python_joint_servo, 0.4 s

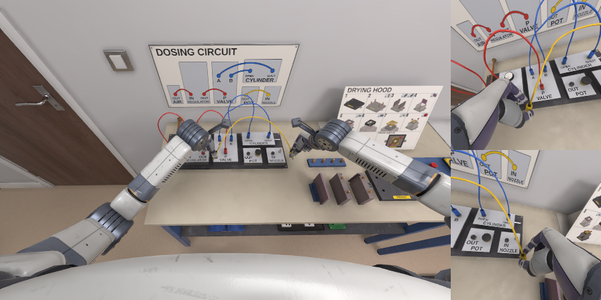R joints 38 56 -58 102 43 -61 73, 537 -267 145, -11 31 -94, 91 -35 -22, 2, tips 15 36 124, 15 62 125, 7 44 66, -10 42 59, -22 41 54. L joints 26 15 -40 98 15 -85 65, 535 44 142, -15 -33 -93, -93 -27 24, 3, tips 15 -33 124, 16 -59 126, 7 -45 66, -10 -42 59, -21 -40 53. Torso joints 893. Base. Head 0 55. Camera 122 0 754, 57 0 -82, 0 -100 0
right.servo_j([0.665, 0.971, -1.012, 1.786, 0.756, -1.068, 1.275])
right.gripper.move(0.002)
right.move_thumb(0.015, 0.036, 0.124)
right.move_index(0.015, 0.062, 0.125)
right.move_middle(0.007, 0.044, 0.066)
right.move_ring(-0.010, 0.042, 0.059)
right.move_little(-0.022, 0.041, 0.054)
left.servo_j([0.454, 0.255, -0.699, 1.715, 0.265, -1.480, 1.138])
left.gripper.move(0.003)
left.move_thumb(0.015, -0.033, 0.124)
left.move_index(0.016, -0.059, 0.126)
left.move_middle(0.007, -0.045, 0.066)
left.move_ring(-0.010, -0.042, 0.059)
left.move_little(-0.021, -0.040, 0.053)
torso.move(0.893)
base.move(0.000, 0.000, 0.000)
head.move(0.000, 0.959)

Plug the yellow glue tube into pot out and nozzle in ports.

right.servo_j([0.600, 0.941, -0.939, 1.710, 0.835, -0.895, 1.373])
right.gripper.move(0.000)
right.move_thumb(0.015, 0.041, 0.123)
right.move_index(0.016, 0.055, 0.124)
left.servo_j([0.510, 0.131, -0.788, 1.549, 0.269, -1.270, 1.407])
left.gripper.move(0.000)
left.move_thumb(0.016, -0.042, 0.122)
left.move_index(0.017, -0.051, 0.124)
left.move_little(-0.021, -0.041, 0.053)
